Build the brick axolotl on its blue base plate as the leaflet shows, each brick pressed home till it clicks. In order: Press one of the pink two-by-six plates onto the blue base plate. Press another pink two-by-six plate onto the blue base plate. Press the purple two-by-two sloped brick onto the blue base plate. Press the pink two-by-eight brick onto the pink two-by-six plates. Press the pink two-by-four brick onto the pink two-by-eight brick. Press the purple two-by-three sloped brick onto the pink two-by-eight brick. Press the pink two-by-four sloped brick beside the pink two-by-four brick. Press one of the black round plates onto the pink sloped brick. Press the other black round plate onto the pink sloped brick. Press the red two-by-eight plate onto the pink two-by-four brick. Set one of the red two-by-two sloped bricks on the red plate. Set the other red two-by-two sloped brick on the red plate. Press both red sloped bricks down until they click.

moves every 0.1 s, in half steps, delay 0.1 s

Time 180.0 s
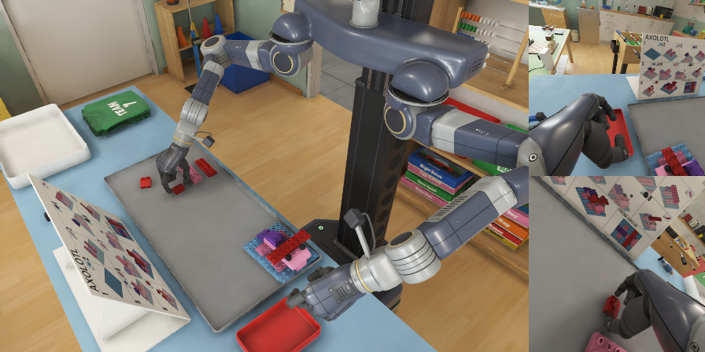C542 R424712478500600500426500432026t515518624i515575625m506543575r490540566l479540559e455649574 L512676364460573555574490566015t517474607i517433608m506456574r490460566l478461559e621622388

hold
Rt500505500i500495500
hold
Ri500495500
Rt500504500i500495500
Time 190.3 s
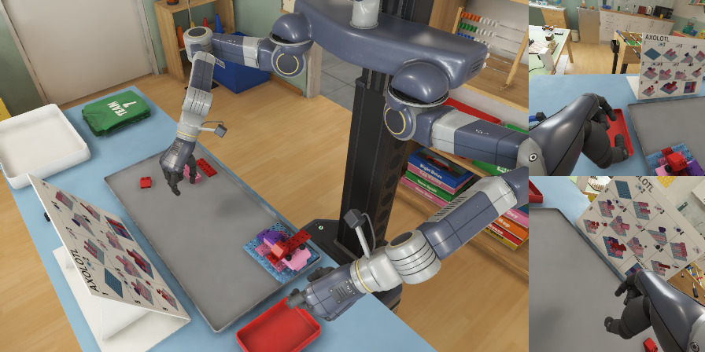C542 R435692457500600500439500421026t514518624i515575625m507543574r490540566l479540559e444634557 L512676364460573555574490566015t517474607i517433608m506456574r490460566l478461559e621622388

R439506549500536500500e508496521
R439508549502538500500
R439508551502538502500
R439508549500536502500
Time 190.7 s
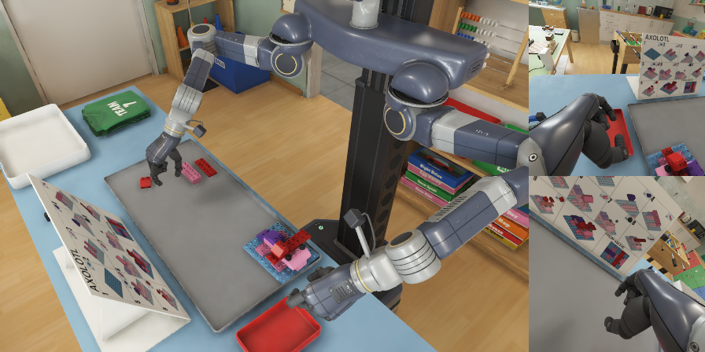C542 R420694469500600500417500444026t514518624i515575625m507543574r490540566l479540559e447635564 L512676364460573555574490566015t517474607i517433608m506456574r490460566l478461559e621622388

R439510549500536500500e505502512
R439512551500536500500
R443514548500534500500
R446516544500532500500
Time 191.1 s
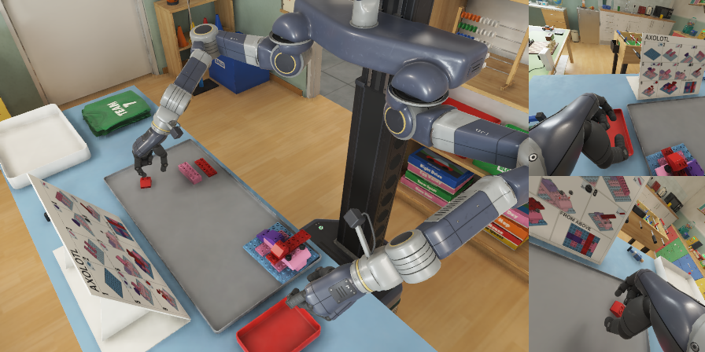C542 R407696479501600500406500466026t514518624i515575625m507543574r490540566l479540559e448636566 L512676364460573555574490566015t517474607i517433608m506456574r490460566l478461559e621622388

R454518537500528502500e497506492
R465520528500522502500
R478518518500514500500
R489516511500508500500
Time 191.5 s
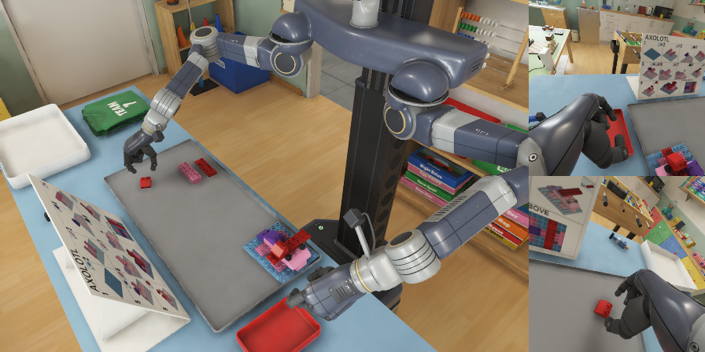C542 R398701486501600499401501485026t514518624i515575625m507543574r490540566l479540559e448639566 L512676364460573555574490566015t517474607i517433608m506456574r490460566l478461559e621622388

hold
hold
hold
hold
hold
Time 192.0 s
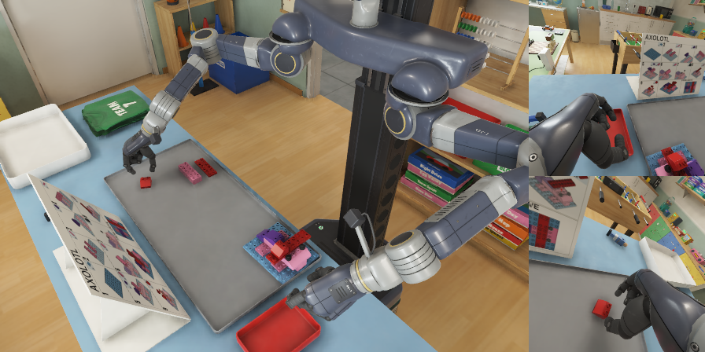C542 R397702487500600499401500487026t514518624i515575625m507543574r490540566l479540559e448639566 L512676364460573555574490566015t517474607i517433608m506456574r490460566l478461559e621622388

R502500500
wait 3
R502510500
R500522500
R500528500
